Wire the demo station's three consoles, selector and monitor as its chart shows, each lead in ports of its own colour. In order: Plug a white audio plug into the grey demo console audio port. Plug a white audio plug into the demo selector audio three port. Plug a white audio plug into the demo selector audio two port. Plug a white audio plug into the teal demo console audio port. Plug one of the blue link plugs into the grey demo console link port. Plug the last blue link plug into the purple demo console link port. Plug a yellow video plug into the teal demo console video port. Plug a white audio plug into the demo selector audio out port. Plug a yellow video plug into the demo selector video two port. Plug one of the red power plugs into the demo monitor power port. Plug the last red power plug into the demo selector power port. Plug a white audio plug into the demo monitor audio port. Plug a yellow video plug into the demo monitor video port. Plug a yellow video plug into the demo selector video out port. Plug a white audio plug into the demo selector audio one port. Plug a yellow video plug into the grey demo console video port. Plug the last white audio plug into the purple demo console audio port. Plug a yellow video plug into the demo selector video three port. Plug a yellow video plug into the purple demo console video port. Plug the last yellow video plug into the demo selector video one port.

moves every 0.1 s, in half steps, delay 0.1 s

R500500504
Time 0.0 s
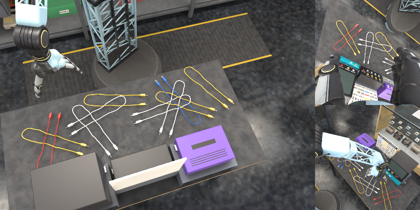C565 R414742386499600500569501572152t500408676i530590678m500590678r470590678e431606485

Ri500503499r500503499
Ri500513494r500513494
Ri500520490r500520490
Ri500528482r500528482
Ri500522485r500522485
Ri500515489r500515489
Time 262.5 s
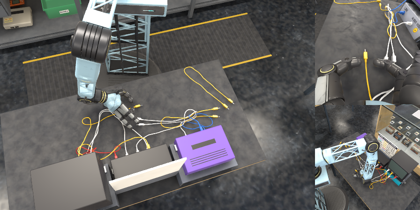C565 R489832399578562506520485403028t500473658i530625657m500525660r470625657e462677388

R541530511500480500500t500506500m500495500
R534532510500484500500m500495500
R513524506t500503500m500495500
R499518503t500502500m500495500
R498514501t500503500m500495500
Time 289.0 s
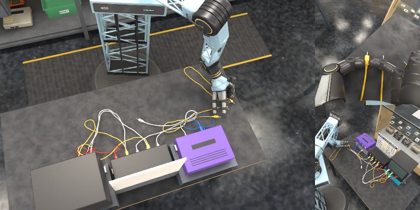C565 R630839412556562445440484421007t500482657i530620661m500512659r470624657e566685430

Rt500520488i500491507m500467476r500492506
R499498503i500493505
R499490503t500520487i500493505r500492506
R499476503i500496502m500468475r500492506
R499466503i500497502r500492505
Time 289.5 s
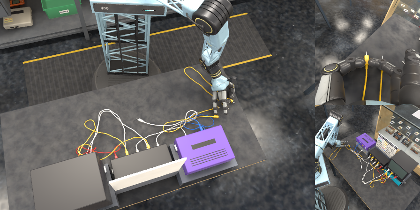C565 R629838412556563445440484421006t500482657i530609670m500511660r470617663e566684429

R501460502t500518489i500497502m500471479r500492505
R499466503t500514491i500492505m500475483r500492505
R500478500t500511494i500493504m500480488r500492505
Rt500509495i500498501m500484490r500492505
R499500503r500492504
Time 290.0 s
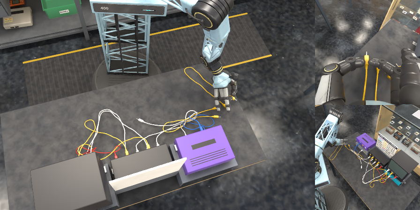C565 R629830412556562446440485421006t500482657i530601675m500511660r470605671e564676429

Ri500501499r500493504
Rr500494503
hold
R493496500i500498501r500497502e497496499
R478486499e489484493
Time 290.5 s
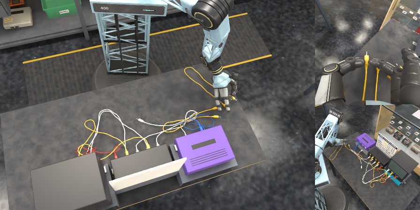C565 R629830412556562446440485421006t500482658i530601674m500512660r470596675e564676429

R455480494500506500500
R430482488500512500500
R407488483502520499500t500510494i500499500m500482488
R389488477502530499500t500513493m500479486e466488469
R377488472502538499500t500515492i500499500m500476483e467490471
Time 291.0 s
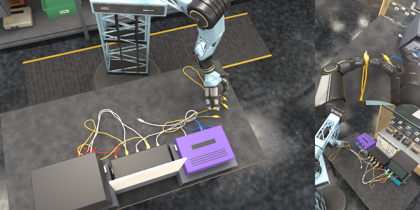C565 R612825409550563440432486428006t500482658i530599675m500511660r470595676e559671425

R375488469502542499500t500517490i500497501m500473480
R376488466500544500500t500519488i500496501m500470477
R376488461499544498500t500520487m500468474
R377488460499540498500i500498501
R380488457500534500500e445488461
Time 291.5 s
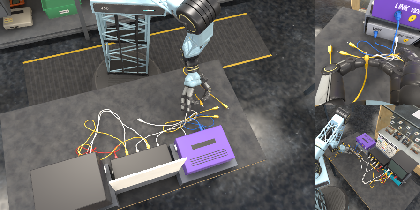C565 R578821399526563427410489458006t500482657i530595676m500511660r470595676e549669417

R380486450500526500500e438482462
R380486445500516500500e426480457
R389496433t500519488m500469476r500499500e421486456
R408510417t500516490i500496501m500473480r500496501
R443530406t500513493i500493503m500478485r500493503
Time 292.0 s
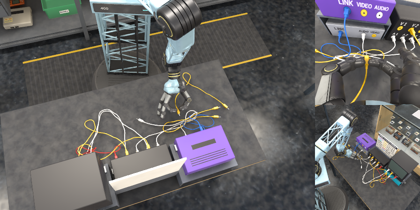C565 R547819383515563424404490473006t500482657i530594676m500511660r470594677e532664407

R486548404t500510495i500494502m500482488r500495502
R512554414t500512493i500499500m500479485r500499500
R519548433t500514491i500503499m500475482r500503499
R517534450t500517490i500505498m500473480r500505498e499532491
R513524462t500519489m500470477e501524495
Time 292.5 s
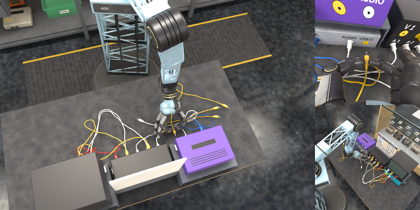C565 R545831361514563424404489473006t500482658i530591678m500511660r470591678e522672399

R511514475t500522486i500503499m500467474
Rr500502499
Rm500466474
hold
hold
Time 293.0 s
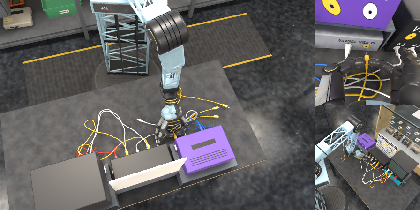C565 R546833356514563424404489474006t500483658i530594676m500512660r470593677e523675399

Rt500522485i500516491r500515492
Ri500520488r500520488
Ri500520488r500520488
Ri500517487r500517488
Ri500513490r500512492
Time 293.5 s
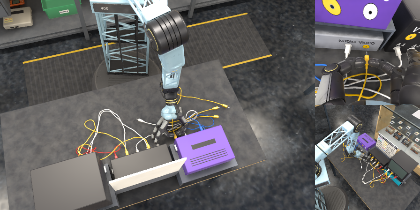C565 R546833356514563424404489473006t500483658i530614665m500512660r470613665e523675399

Ri500510492m500466473r500509493
Rr500506495
hold
hold
R505500493499502498500
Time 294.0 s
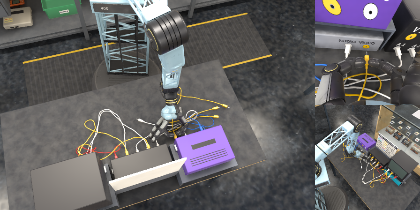C565 R546833356514563424404489473006t500483658i530627655m500512660r470625656e523675399

R510500482
R509500483497502499500
R504502491
R503504494
R503504494
